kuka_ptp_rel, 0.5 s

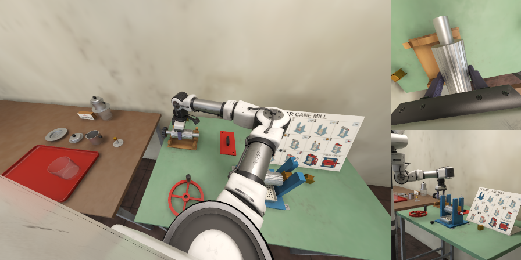R joints 22 95 -98 101 -85 78 -22, 685 259 109, -1 7 -100, -98 -19 0, 55. Torso joints 679. Base. Camera 246 26 669, 64 22 -73, 32 -95 0

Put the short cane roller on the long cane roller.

PTP_REL {A1 18.51, A2 4.35, A3 8.15, A4 13.71, A5 5.62, A6 4.76, A7 -4.24}
GRIP(45.3)
